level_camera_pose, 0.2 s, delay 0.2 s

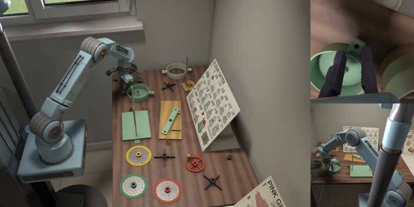R -242 1076 1384, -21 97 -15, -60 0 80, 24. Camera 1153, -2 67 75, 100 4 0
R440769596479597485440500580024

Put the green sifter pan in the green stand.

R451767587475597493471500596024
